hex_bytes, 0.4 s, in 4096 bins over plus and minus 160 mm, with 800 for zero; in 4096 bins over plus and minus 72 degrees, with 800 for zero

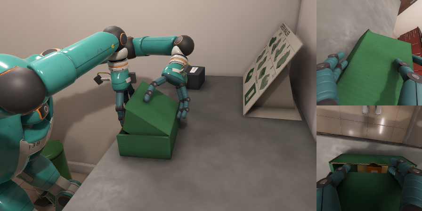R -127 377 722, 3 100 0, 10 0 99, 90, tips 0 -54 146, 12 53 147, -12 53 147. L -1 362 720, -32 63 -71, -81 -57 -13, 113, tips 0 68 145, 12 -64 147, -12 -60 147. Base. Camera 1321, -3 44 90, 100 7 0

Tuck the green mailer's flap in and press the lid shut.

7FB80480180080080048E8007EF7FE8008008008008008007C97D98318A17CC8C12828007E27FD8008008008007997F2800800800
